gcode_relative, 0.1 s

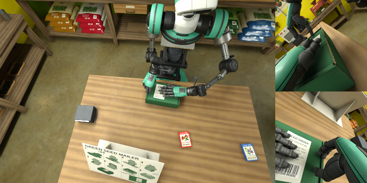R 514 -166 877, 3 -2 -100, 96 -27 3, 30, tips 15 23 124, 24 70 125, 6 68 124, -10 40 66, -21 39 60. L 502 -2 817, 1 -31 -95, 1 95 -31, 29, tips 55 -104 75, 27 -142 96, 2 -154 101, -19 -145 98, -40 -123 85. Base. Camera 940 -145 1778, -39 -11 -91, -19 98 -4

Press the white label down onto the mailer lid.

T1 G91 G1 X0.0 Y0.0 Z0.0 A0.0 B0.0 C0.0 S33.5
T1 M100 (middle) 0.0 1.1 0.6
T2 G91 G1 X-8.2 Y-0.7 Z0.6 A-0.1 B-0.1 C-0.1 S13.7
T2 M100 (ring) 0.5 -0.5 -1.0
